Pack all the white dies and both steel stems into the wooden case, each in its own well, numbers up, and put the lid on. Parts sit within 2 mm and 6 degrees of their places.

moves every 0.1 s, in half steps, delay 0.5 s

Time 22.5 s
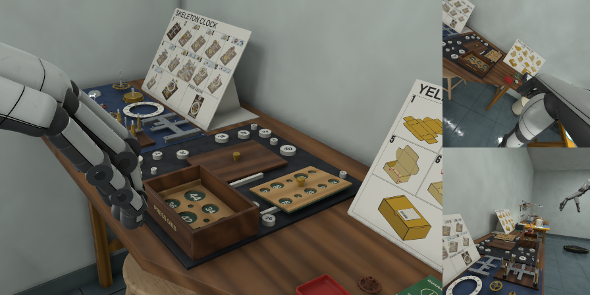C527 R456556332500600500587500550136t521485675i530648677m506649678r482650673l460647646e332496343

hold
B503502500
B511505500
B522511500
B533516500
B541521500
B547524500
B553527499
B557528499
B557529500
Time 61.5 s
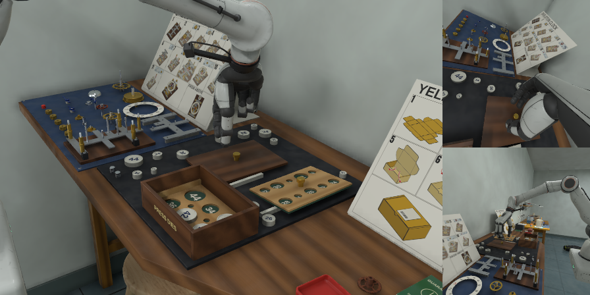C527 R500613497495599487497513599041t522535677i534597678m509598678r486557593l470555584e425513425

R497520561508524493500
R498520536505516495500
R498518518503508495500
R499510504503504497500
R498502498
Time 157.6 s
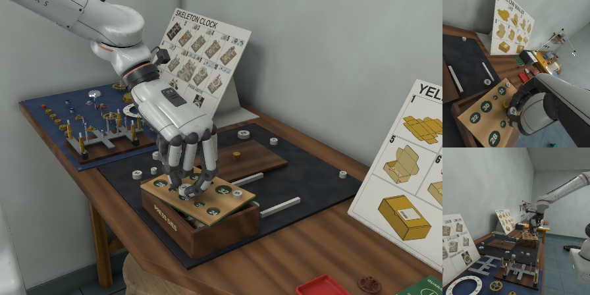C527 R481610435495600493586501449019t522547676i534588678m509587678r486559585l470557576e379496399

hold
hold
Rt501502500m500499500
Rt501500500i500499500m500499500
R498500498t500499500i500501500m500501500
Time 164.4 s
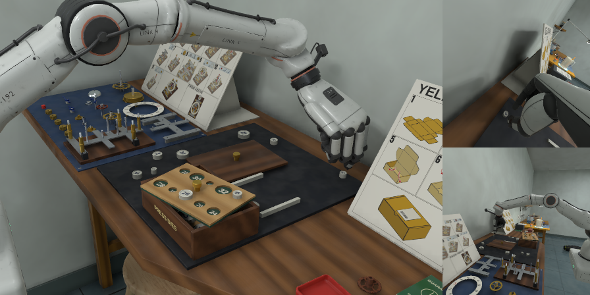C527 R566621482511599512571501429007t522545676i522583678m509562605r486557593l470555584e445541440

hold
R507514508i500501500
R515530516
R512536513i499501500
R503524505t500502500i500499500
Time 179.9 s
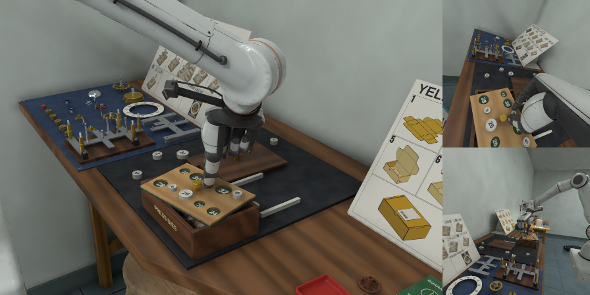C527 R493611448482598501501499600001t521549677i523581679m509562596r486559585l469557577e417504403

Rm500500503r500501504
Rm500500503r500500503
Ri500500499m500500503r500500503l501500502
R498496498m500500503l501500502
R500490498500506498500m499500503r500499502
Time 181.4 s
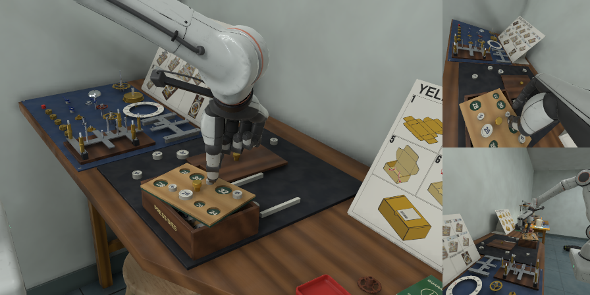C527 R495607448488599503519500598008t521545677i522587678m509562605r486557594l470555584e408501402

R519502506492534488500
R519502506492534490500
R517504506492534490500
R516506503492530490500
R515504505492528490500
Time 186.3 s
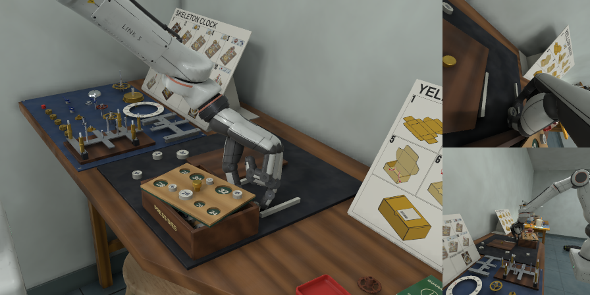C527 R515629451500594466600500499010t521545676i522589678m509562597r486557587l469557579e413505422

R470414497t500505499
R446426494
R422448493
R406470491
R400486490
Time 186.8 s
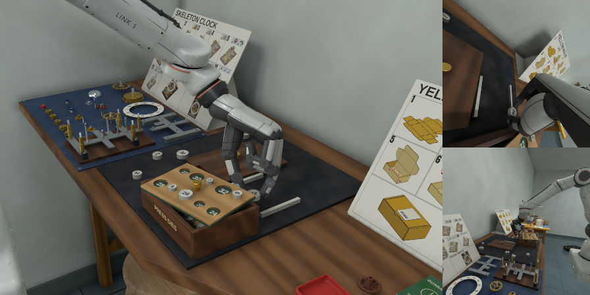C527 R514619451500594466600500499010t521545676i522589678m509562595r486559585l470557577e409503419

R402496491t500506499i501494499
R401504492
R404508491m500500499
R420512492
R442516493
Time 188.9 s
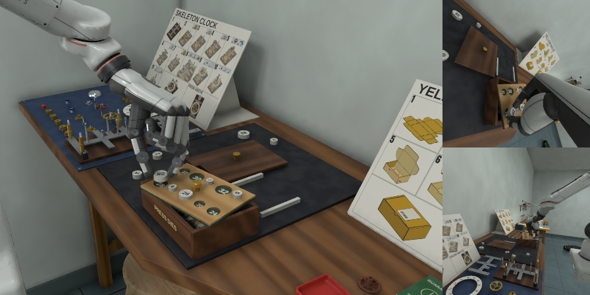C527 R468609448500594466600500499010t521545677i522589679m509562596r486558585l470557577e377496396

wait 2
Rt500504499i500496499
Rt500501500i500499500
Rt500499500i500501500l500500501
Rt500499500i500501500l500500501
Rt500498500i500502500l501500500
Rt500497500i499503500l501500499
Rt500495500i499506500m500500501r500500501l501500501
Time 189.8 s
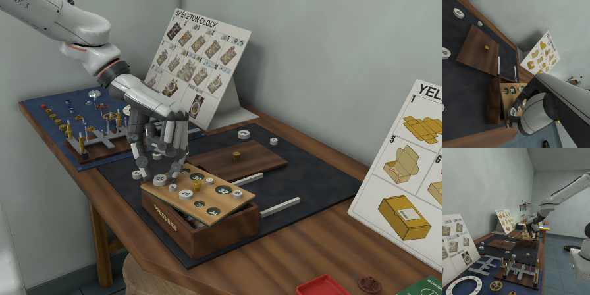C527 R468611448500594466600500499010t521545677i522589679m509562596r486558585l470557577e378496397

Ri499505499m500500503r500500503l500500502
Rt501498499m500500503l500500504
Ri500500499m500500503r500500503l500500502
Ri500499500m500500503r500500503l500500502
Rm500500503r500500503l501500502
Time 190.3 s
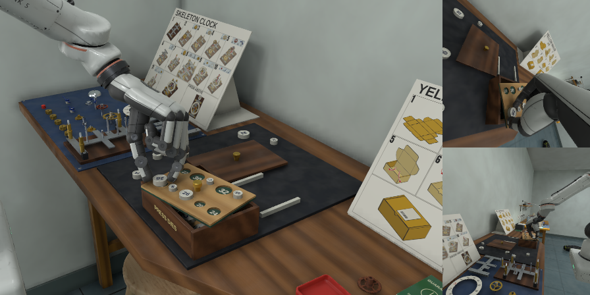C527 R468611448500594466600500499013t520542677i522591679m509562596r485559585l469557578e378496397

R500496500m500500503r500500503
R496486507502500500500m500500503l501499502
R488478516504500501500i500499500m500500503r500499502
R475484538512502501500
R463494557518506500500l501499501
R456504568525506499500
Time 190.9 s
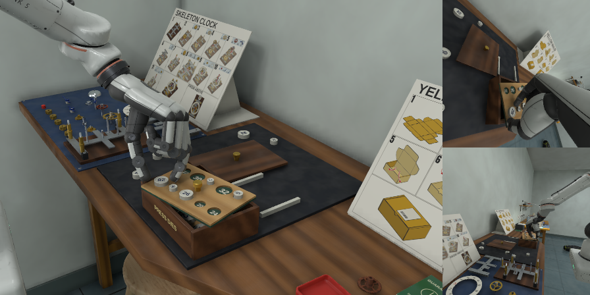C527 R468612448500594466600500499019t521538676i522596678m509562601r486558591l469557582e378496397

R456510570527506500500
R454514570529506500500
R457514566526506502500
R466512552520506502500
R475510539514504501500
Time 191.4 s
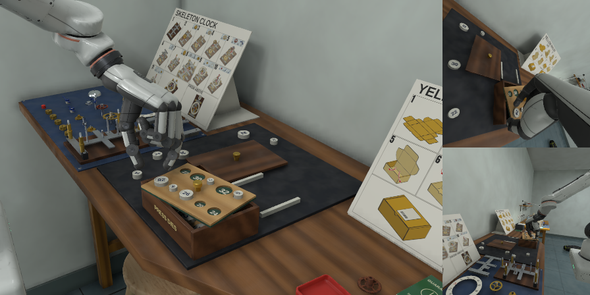C527 R463608456499597474600500497018t521538676i522595678m509561605r486557593l470556584e377496395

R484510525510502500500
R491508512
hold
R500500500
hold
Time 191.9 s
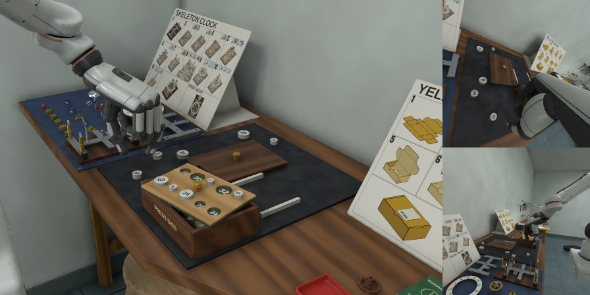C527 R452612475500600496600500491018t521538676i522595678m509561605r486557594l470555585e378496396

hold
hold
Rt500495502i500507502m499500506
Rt500478503i500525503m498502527
Rt500460502i507541501m497531559
Rt500456498i506538498m498577563
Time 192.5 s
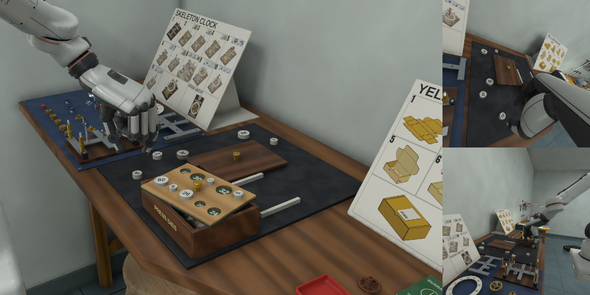C527 R450614480500600500600500491018t521538676i522595678m509561605r486557594l470555585e379496398

Rt500468495i509526496m501574540
Ri507513497m503552512
Rm503522500
hold
hold
Rt500512502i500492501m500493500
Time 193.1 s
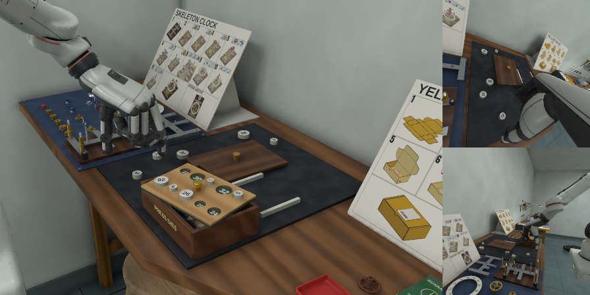C527 R450614480500600500600500491093t521500679i527635680m506593667r486557594l470555585e379496398

Rt500518502i500486501m500488500
Rt500517501i500487500m500488500
Rt500512500i500489500m500488500
Rt500511500i500488500m500488500
Rt500514500i500488500m500488500
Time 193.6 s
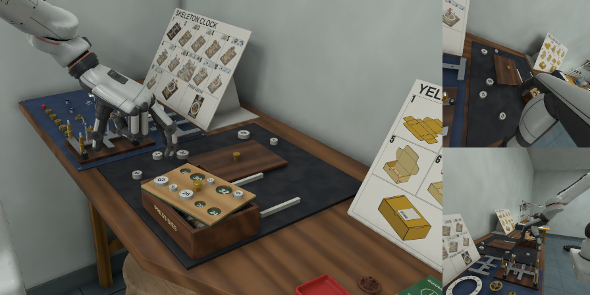C527 R450614480500600500600500491136t521485675i534649677m509649678r486557594l470555585e379496398

Rt500513500i500489500m500488500
Rt500510500i500488500m500488500
Rt500509500i500488500m500488500
Rt500508500i500488500m500488500
Rt500508500i500488500m500488500
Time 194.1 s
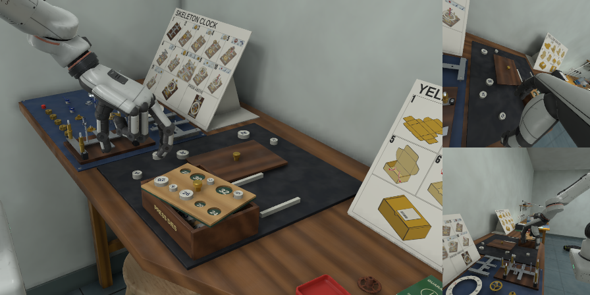C527 R450614480500600500600500491100t521507677i534628678m509630678r486557594l470555585e379496398

Rt500509500i500488500m500488500
Rt500509500i500487500m500488500
Rt500510500i500493500m500488500
Rt500510500i500494500m500495500
Rt500504500m500495500
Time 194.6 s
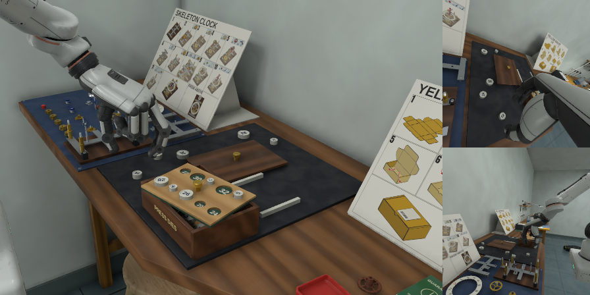C527 R450614480500600500600500491067t521523677i534610678m509612678r486557594l470555585e379496398

Rt500504500i500497500m500498500
Rt500502499i500498499m500497499l500500499
Rt500502500i500499500m500499500l500501500
hold
hold
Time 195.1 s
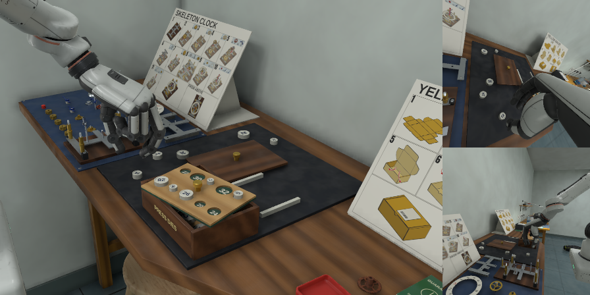C527 R450614480500600500600500491033t521539677i534593678m509592678r486557594l470555585e379496398

Rl501500500
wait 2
R500502498
R500508498
R500512498
R500514498
R500514498
R500512498
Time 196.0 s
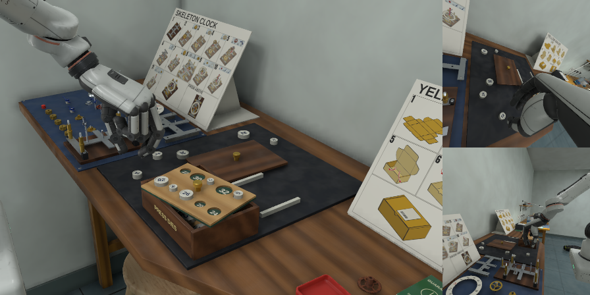C527 R450614480500600500600500491026t521542677i534590678m509590678r486557594l470556585e379496398

R500512498
R500514498
R500512498
R500506498
R498504498
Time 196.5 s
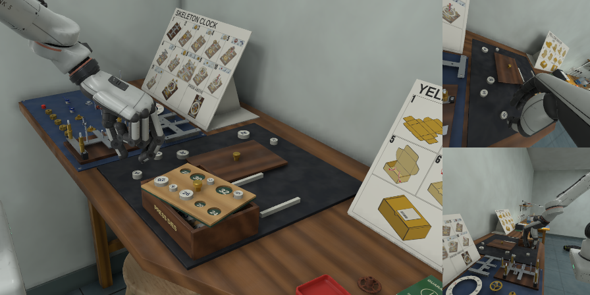C527 R450617479500600500600500491026t521542677i534590678m509590678r486557594l470556585e379496399

hold
R500504500
hold
R500504498
hold
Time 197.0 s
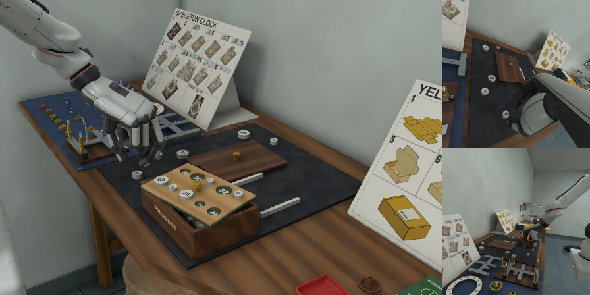C527 R450620479500600500600500491026t521542677i534590678m509590678r486557594l470556585e380496401

R500502498
hold
hold
hold
hold
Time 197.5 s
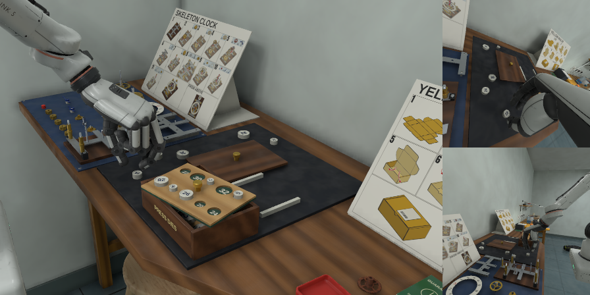C527 R449621479500600500600500491026t521542677i534590678m509590678r486557594l470556585e381496402

hold
R501516506
R501534513
R502534511
R500522502t500504500i500496500m500497500
R498514498t500503499i500498499m500499499
R498508498t500506499i500497499m500497499r500500496l500500497
R500502498t500501500i500499500m500499500r500499500l500499500
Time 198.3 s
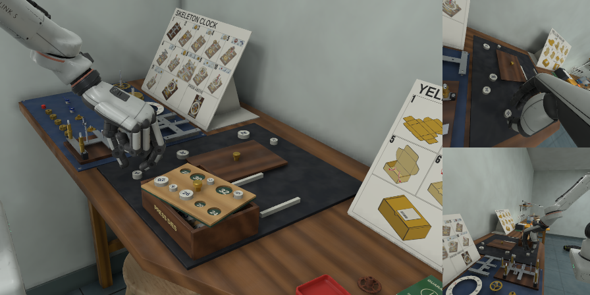C527 R450624481500600500600500491026t521542677i534590678m509590678r486557594l470556585e382496404

Rt500504499i500498500m500498500r500500499l500500499
R500500498502500500500r500501497l501501497
Ri500498500r500500496l501501496
Rm500499500r500500496l501501496
Rr500501496l500501497
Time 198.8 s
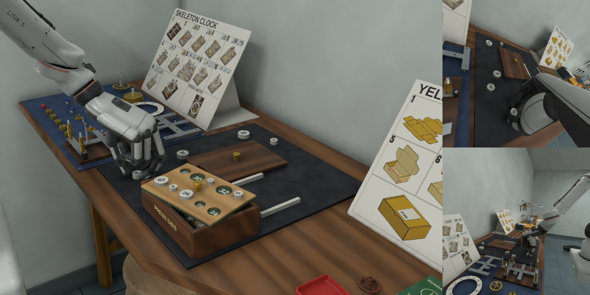C527 R450629482500600500600500491019t521547676i534587677m509587677r486557592l470556583e384497409

Rm500498500l500501497
Rt500502500m500498499r500501497
Ri499498499r500501498
hold
R500496498l500500499
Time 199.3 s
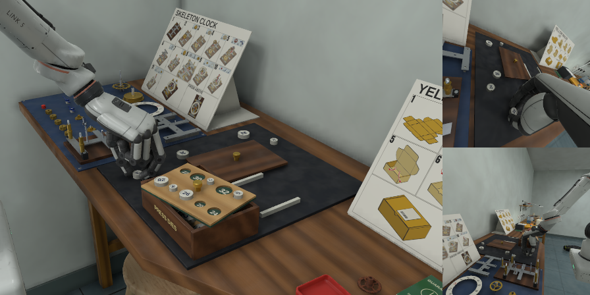C527 R450629482500600501600500491016t521549676i534585678m509587678r486557588l470557579e384497409

R503480495t500503499i500499500m500499500
R510462490500498500500
R529444478500494500500l501500500
R549438462500490500500
R563440448500488500500
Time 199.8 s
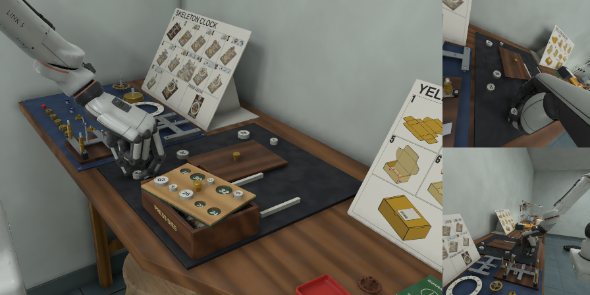C527 R450629482500600501600501491015t521549676i533584677m509586677r486559584l469557577e384497409

R571448440500488500500
R577454439498488498500
R575460441498488498500
R562474450498490498500
R550486460498494498500
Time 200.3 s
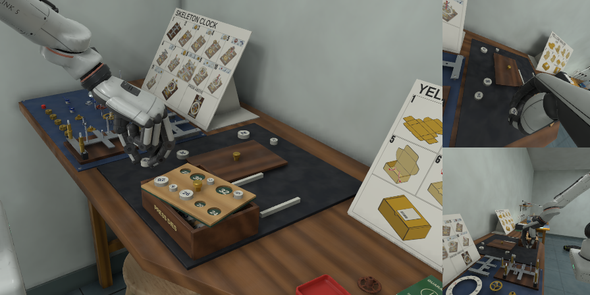C527 R457617476499600501600501496015t521549676i533585678m509586678r486559584l470558576e380496400

R528502475
R510512490500498498500
hold
R500502498
hold
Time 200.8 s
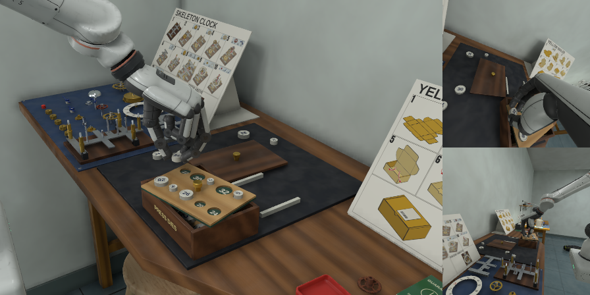C527 R476607461499600501600501507015t521549676i533585678m509586678r486559584l470558576e373496394

hold
hold
R500506498
R500514498
R500514498
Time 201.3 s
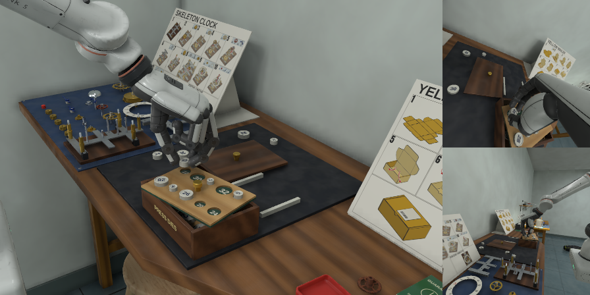C527 R479608459499600501600501509015t521549676i533585678m509586678r486559584l470558576e374496395

R500510500
R500506500
hold
hold
hold
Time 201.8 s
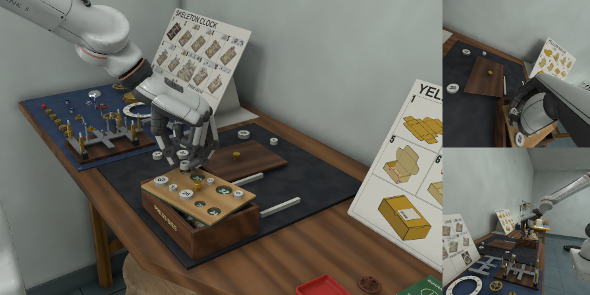C527 R479610459499600501600500509015t521549676i533585678m509586678r486559584l470558576e375496396

Rt500501500i500499500
R500500498t500501500i500499500m500499500
Rt500499500i500501500m500501500
Rt500498500i500502500m500502500
Ri500502500m500502500
hold
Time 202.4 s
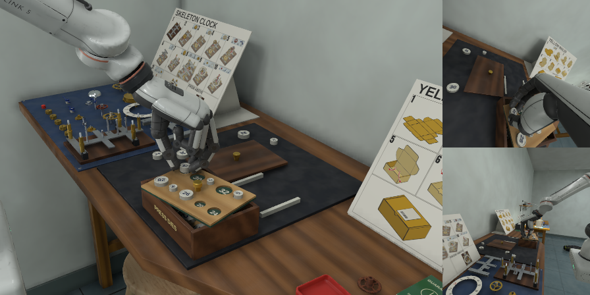C527 R479611459500600501600500509015t521549676i533585678m509586678r486559584l470558576e375496396

Rt500499500i500502500m500501500r500499503l500499502
R498498500t500498500i500502500r500499507
R499492506l500499502
R498484520500498500500r500499506l500500502
R496488546500490500500r500500503l500500502
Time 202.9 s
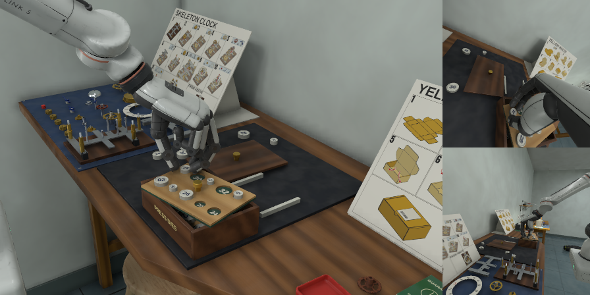C527 R479612459500600501600500509019t521547676i534586678m509588678r486559584l470558576e375496396

R491504576500480500500r500500502l500500502
R491518598500474500500l501500502
R489526604500470500500t500499501r500500501l501500502
R489530604502468500500l500500502
R490530602502468500500l500500503
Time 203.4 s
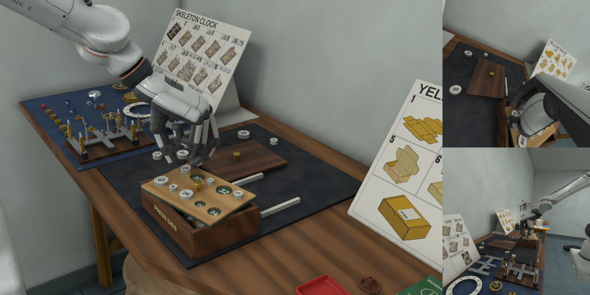C527 R479609462500600501599500510022t521545676i534588678m509589678r486557592l469556579e376496396

R490528592504472501500
R492524574504478499500l501499502
R495518552504486499500t501495500i500505500m500505500
R497512530504492501500i500506500m500506500
R499506514
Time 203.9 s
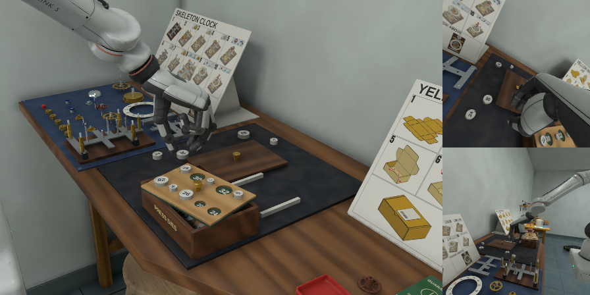C527 R476616489499600499593501536023t521544677i534588678m509589678r486557594l469556582e387497407

hold
hold
hold
hold
hold
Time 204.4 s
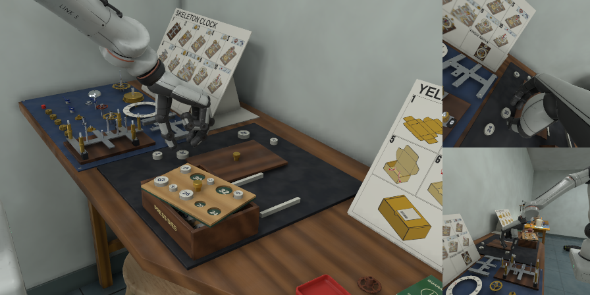C527 R475621505499600499587501550032t522540677i534593678m509594678r486557594l470555585e395499418

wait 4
R497516503
R494532509
R492534508
R496522501t500503500i500497500m500498500
R498512498t500505499i500499500m500499500
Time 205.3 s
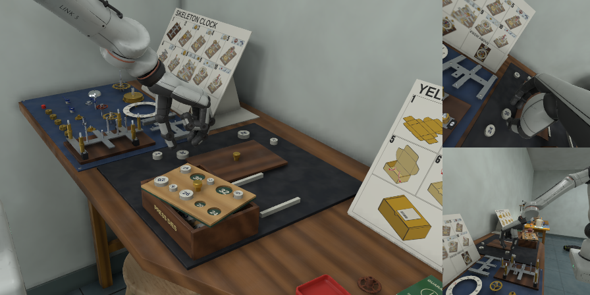C527 R475621505499600500587500550034t522539677i534594678m509595678r486557594l470555585e395499418

R500506498t500507499i500498500m500498500r500500496l500501497
Rt500501500m500501500r499500500l501500500
Rt500502500i500498500m500499500r500500499l500500499
Rt500498500m500498500r500500502l500500502
Rt500504500i500495500m500495500l500500501
